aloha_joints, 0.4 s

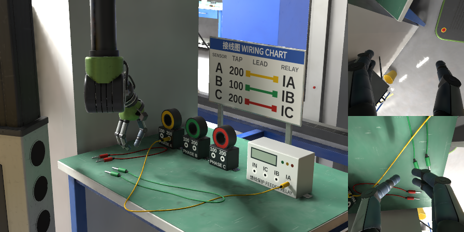R joints -21 -17 106 -32 -66 -121, 384 -157 93, -2 3 -100, -86 51 3, 24, tips 0 -21 145, 12 20 147, -12 20 146. L joints 0 -31 124 0 -109 0, 286 220 137, 40 0 -92, -92 0 -40, 126, tips 0 75 145, 12 -74 147, -12 -74 147. Torso joints 842. Base. Camera -1151 -805 681, 91 30 -28, 31 -95 0
[-0.008, -0.544, 2.156, -0.001, -1.902, 0.006, 1.00, 0.000, 0.075, 0.145, 0.012, -0.074, 0.147, -0.012, -0.074, 0.147, -0.362, -0.304, 1.851, -0.551, -1.150, -2.111, 0.19, 0.000, -0.021, 0.145, 0.012, 0.020, 0.147, -0.012, 0.020, 0.146, 0.842, 0.000, 0.000, 0.000]

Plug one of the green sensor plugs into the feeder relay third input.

[-0.008, -0.543, 2.155, -0.001, -1.902, 0.006, 1.00, 0.000, 0.075, 0.145, 0.012, -0.074, 0.147, -0.012, -0.074, 0.147, -0.443, -0.401, 1.828, -0.533, -0.926, -2.218, 0.20, 0.000, -0.021, 0.145, 0.012, 0.021, 0.146, -0.012, 0.021, 0.146, 0.842, 0.000, 0.000, 0.000]
